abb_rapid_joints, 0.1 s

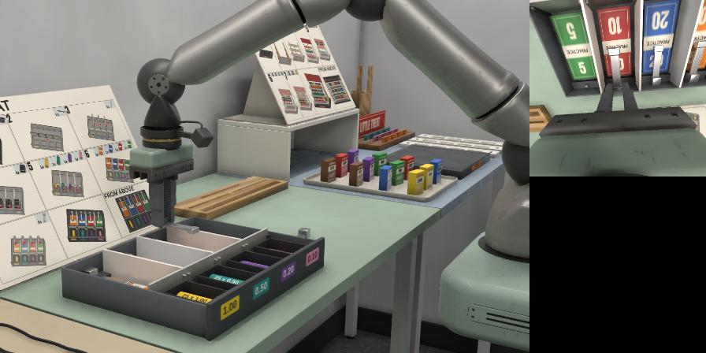R joints -26 43 6 78 -4 59 32, 574 300 77, 0 0 -100, 1 100 0, 17. Torso joints 449. Base. Camera -153 1224 415, 49 -84 -22, -86 -50 2
MoveAbsJ [-25.7,42.8,5.6,78.4,-4.3,59.3,32.5], vmax, fine, tool0;
g_MoveTo 17.0;
Set_torso [449.1];
Set_base [0.0,0.0,0.0];

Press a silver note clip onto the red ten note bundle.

MoveAbsJ [-26.1,44.5,5.6,78.2,-4.5,57.3,32.5], vmax, fine, tool0;
g_MoveTo 0.0;
Set_base [0.0,-0.1,0.0];
